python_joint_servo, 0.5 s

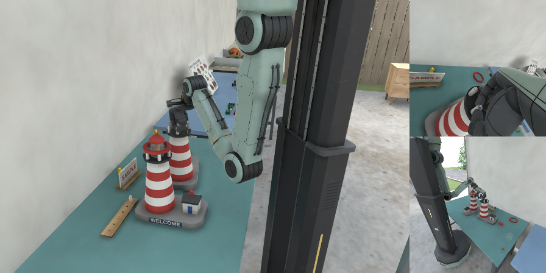R joints 75 0 129 -4 -90 4, 204 -438 265, -1 -3 -100, 17 -99 3, 0, tips 22 41 128, 25 67 131, 8 53 78, -13 51 69. Torso joints 721. Base. Camera 475 758 810, -28 -86 -42, -95 30 1
arm.servo_j([1.303, -0.007, 2.252, -0.071, -1.575, 0.071])
arm.gripper.move(0.000)
arm.move_thumb(0.022, 0.041, 0.128)
arm.move_index(0.025, 0.067, 0.131)
arm.move_middle(0.008, 0.053, 0.078)
arm.move_ring(-0.013, 0.051, 0.069)
torso.move(0.721)
base.move(0.000, 0.000, 0.000)

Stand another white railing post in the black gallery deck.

arm.servo_j([1.303, -0.013, 2.244, -0.071, -1.561, 0.072])
arm.gripper.move(0.002)
arm.move_thumb(0.022, 0.040, 0.128)
arm.move_index(0.024, 0.068, 0.131)
arm.move_ring(-0.013, 0.050, 0.070)
